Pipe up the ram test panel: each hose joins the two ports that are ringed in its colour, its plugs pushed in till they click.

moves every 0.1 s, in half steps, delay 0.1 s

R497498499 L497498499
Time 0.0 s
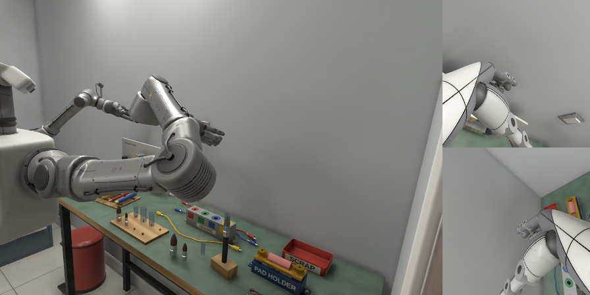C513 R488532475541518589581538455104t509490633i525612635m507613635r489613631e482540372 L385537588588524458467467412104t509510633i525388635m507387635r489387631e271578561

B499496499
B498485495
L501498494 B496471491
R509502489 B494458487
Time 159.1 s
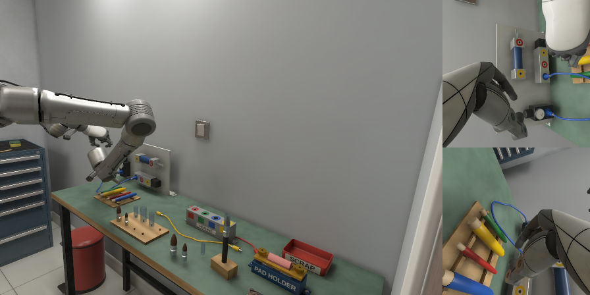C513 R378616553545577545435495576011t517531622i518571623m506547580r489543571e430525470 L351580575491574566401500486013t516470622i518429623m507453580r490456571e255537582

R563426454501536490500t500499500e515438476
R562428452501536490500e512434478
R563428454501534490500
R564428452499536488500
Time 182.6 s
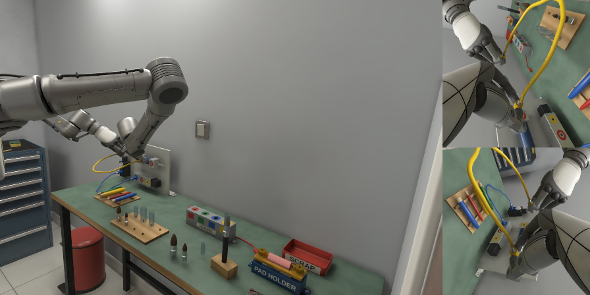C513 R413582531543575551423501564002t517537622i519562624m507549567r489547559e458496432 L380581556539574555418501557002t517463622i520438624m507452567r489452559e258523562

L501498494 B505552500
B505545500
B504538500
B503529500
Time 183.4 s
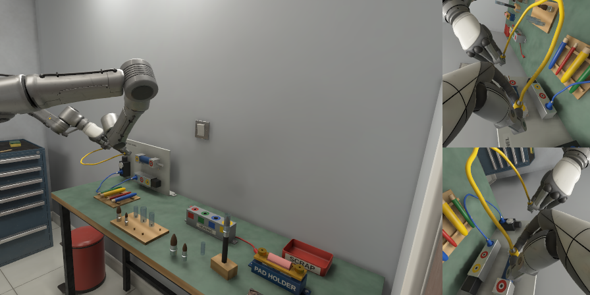C513 R389582554543575551424501564002t517537622i519562624m507549567r489547559e435497454 L357582578539574555418501557002t517463622i520438624m507452567r489452559e235523584

hold
hold
hold
hold
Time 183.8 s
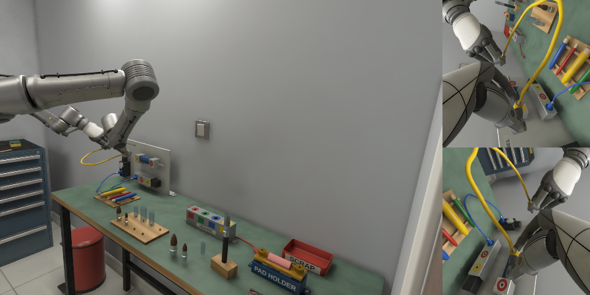C513 R390582553543575551424500564002t517537622i519562624m507549567r489547559e435497454 L357581577539574555418500557002t517463622i520438624m507452567r489452559e235523584

hold
hold
R504506502 L507500500
R507516510 L515504504
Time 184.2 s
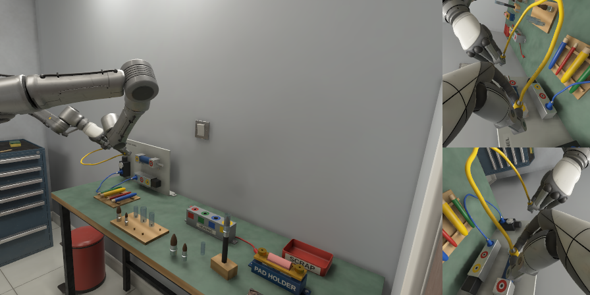C513 R390582553543575551423500564002t517537622i519562624m507549567r489547559e434497454 L357582578539574555418500557002t517463622i520438624m507452567r489452559e235523584

R514532522 L527512511
R521546532498498501500 L538518518
R525562538499498503500 L548522521
R527568540t502515494i503487494r500500501 L554524520500502500500
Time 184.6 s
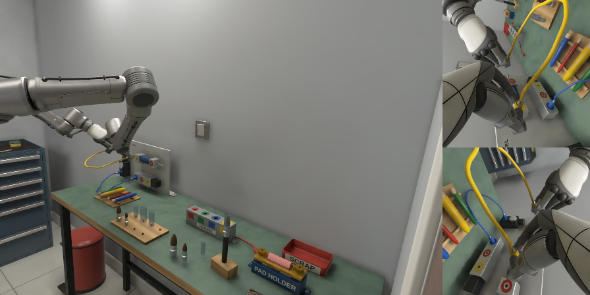C513 R393589558543575550423501564002t517537622i519562624m507549567r489547559e435503457 L363584581539574555418500557002t517463622i520438624m507452567r489452559e240525585

R522570533501498502500t502518492i503484492 L549524513t503484494i502514493m500500501r500501501
R518570524t502521491i503482490 L542524506t503482492i502517490
R513568516t503523489i504479487 L534524497t504479491i503519489
R507566510t503526487i505477485 L531522492t504480491
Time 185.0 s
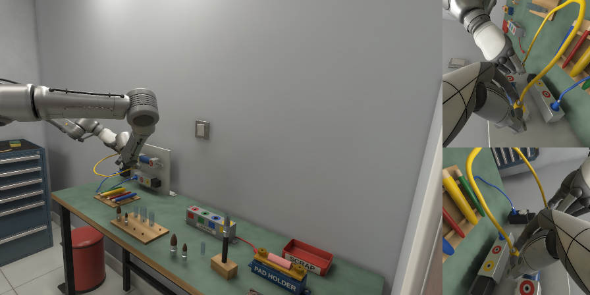C513 R398604566541576550423500563002t517537622i519562624m507549567r489547560e434520460 L373590584539574554419500558002t518463622i522438624m507452568r489453560e250529585

R506564508t504528485i506475483 L528522491t503483494i498516491m500500499
R506562508t503523489i505479488 L528520491t503487495i501511494r500500499
R508554509t502519491i503482490e486556507 L526518495t503487495i501511495
R508544509t502517493i503485493e485546510 L522516500i500511494
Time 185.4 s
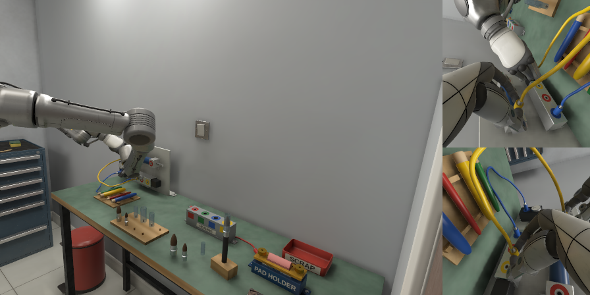C513 R400618569541576551423500563002t517537622i519562624m507549567r489547560e432535461 L380595583539574554419500558002t518463622i521438624m507452567r489453560e257534585

R509528511t501513494i501488494e487536506 L515512504t503487495r500500501
R508514512t502513495i499488494e488528508 L512506507
R506504508t502513495e492518506 L507502507
R502500503t502514495e494510506 L504502502
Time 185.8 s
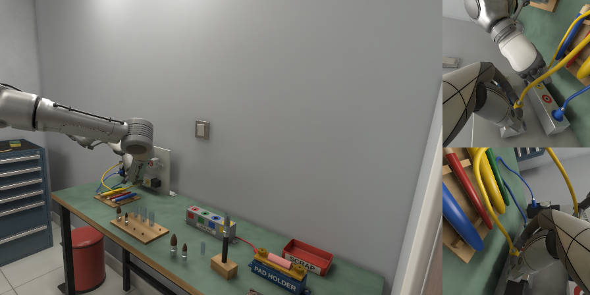C513 R402626571541576551423500563003t517537622i519562624m507549567r489547560e430542462 L384598585539574554419500558002t517463622i519438624m507452567r489453560e261537584

R500498500e496506505 L500500500
Re496508505
hold
R499498498
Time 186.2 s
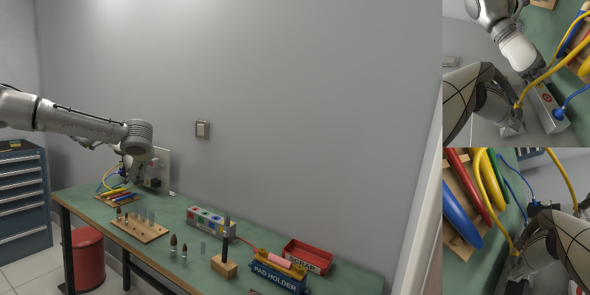C513 R402626572541576551423500563002t517537622i519562624m507549567r489547560e430543462 L385599585539574554419500558002t517463622i519438624m507452567r489453560e262537584

L499498498
R500498500 L501498502499500503500
R502498503501500497500 L502498503498498504500
R504498507502500496500 L506496506497498502500
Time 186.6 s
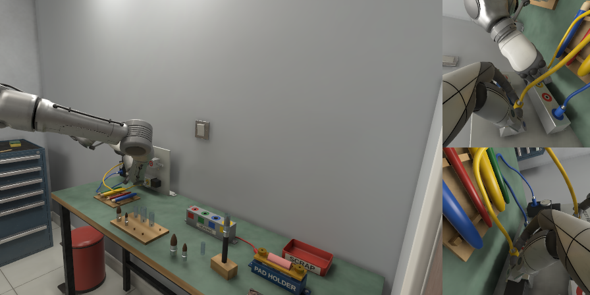C513 R403626572541576551422500563002t517537622i519562624m507549567r489547560e430543462 L385599586538575554419500558002t517463622i519438624m507452567r489453560e262536584

R504498507 L507496507497498502500
R504498507 L506498508
R504498507 L504498507
R503498505 L502498503
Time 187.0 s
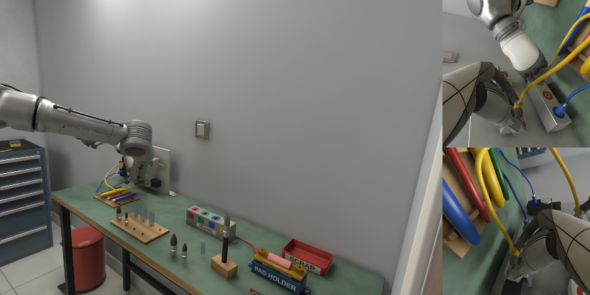C513 R404626574542574552422500563002t517537622i519562624m507549567r489547560e429544463 L386599588537576553418500557002t517463622i520438624m507452567r489453560e264534584

R504498502 L502498503t504486494i502512494m500500501
Rt502517493i503486493 Lt504483493i502515493
Rt503519492i504483491 Lt505480491i503518490
R501498502t503522490i504481489 Lt505478490i504520489
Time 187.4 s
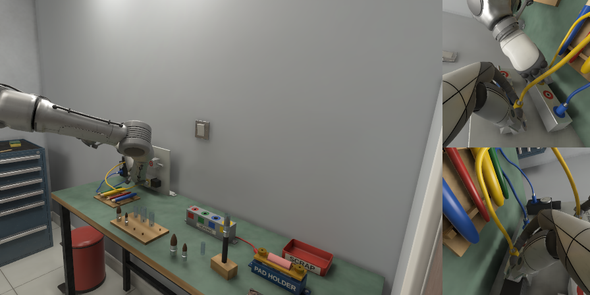C513 R404626575542574552423500563002t517537622i519562624m507549567r489547560e429544463 L387599588537576553418500557002t517463622i519438624m507452568r489453560e265534584

Rt503525489i505478487 L501498502t505475488i505522486
Rt504527487i506476485 Lt505473486i505524484
Rt504528486i506475484
Rt504528486
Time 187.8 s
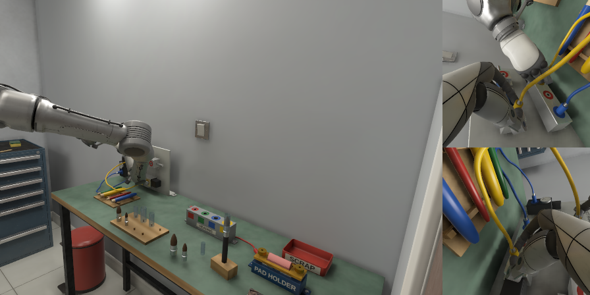C513 R404626575542574552423500563002t517537622i519562624m507549567r489547560e429544463 L387599588537576553418500557002t518463622i519438624m507452568r489453560e265534584

Rt504528486
Rt504528486
R502498503502500499500t505532483i507472480 L501498502t506469484i506528481
R503498505t505533482i507471479 L505498504t506468483i506529480
R506500508t505533482 L507500507t506468483
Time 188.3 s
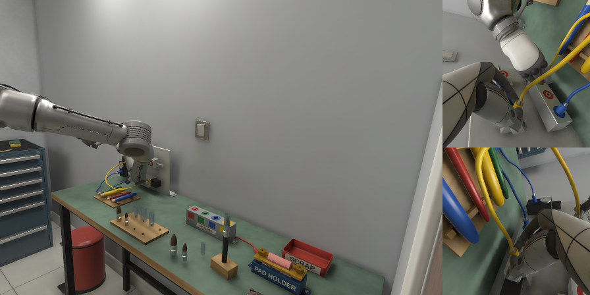C513 R404626575543574552423500563002t517537622i519562624m507549567r489547560e428544463 L387599588537576553418500557002t518463622i520438624m507452568r489453560e265534584

R509500511t505533482 L509500511t506468483
R512500514t505533482 L512502514
R511502517t505533482 L512502514
R513502516502502499500t505533482 L513502516
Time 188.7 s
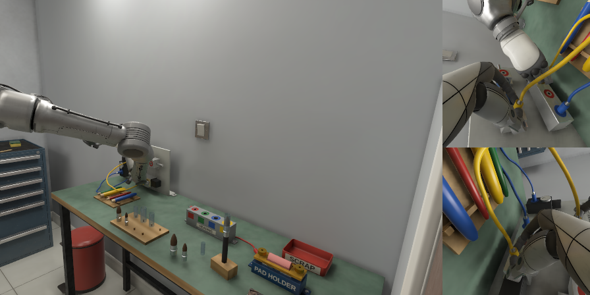C513 R405626576543574552423500563002t517537622i519562624m507549567r489547560e428545464 L388599589537576553418500557002t517463622i519438623m507452568r489453560e266533584

R514502517t505533482 L514502517t504468483i507530478
R514502517t505533482 L514504517t504468483
Rt504533484i507470478 Lt504468484
Rt504533484 Lt504468484
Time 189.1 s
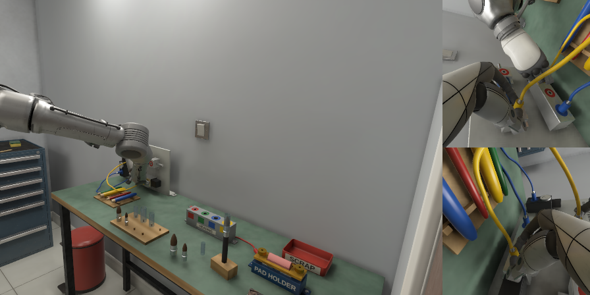C513 R405626576543574552423500564003t517536622i519561623m507549567r489547560e427547464 L388599590537576553418500557002t517463622i519438623m507452568r489453560e268533584

Rt504533483 L506502508t504468483
Rt504533483 Lt504468483
R512500511t504533483 L504502507t504468484
R513500513t504533483 L503502505t504468484
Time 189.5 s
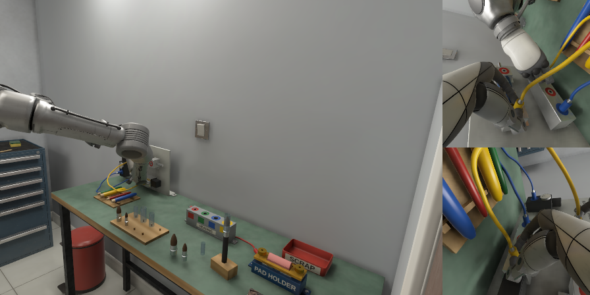C513 R406626577543574552423500564003t517536622i519561623m507549567r489547560e427547464 L389599591537576553418500557002t517463622i519438623m507452568r489453560e268533584

R514500514t504533483 L502500503t504468484
Rt504533483 L501500502t504468484
R513498513t504533483 L500500500t504468483
Rt504533483 Lt504468483
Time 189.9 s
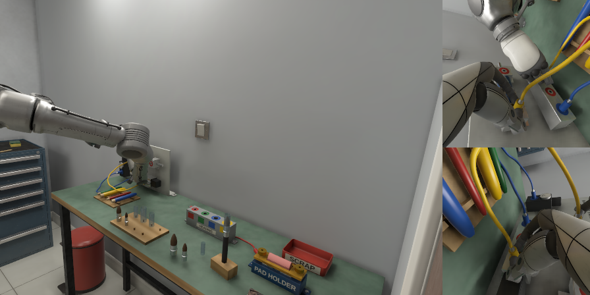C513 R406626578543574552423500564003t517536622i519561623m507549567r489547560e427546465 L389599590537576553418500557002t517463622i519438623m507452568r489453560e268533584

Rt504533483 Lt504468483
Rt504533483 Lt503471485i506527481
Rt504533483 Lt503476489i505523486m500499499r500499499
Rt504533483 Lt502481492i504518490m500499498r500499498
Rt504533483 Lt501485494i502514492
Rt504533483 L501500502t501485494m500501500r500501500
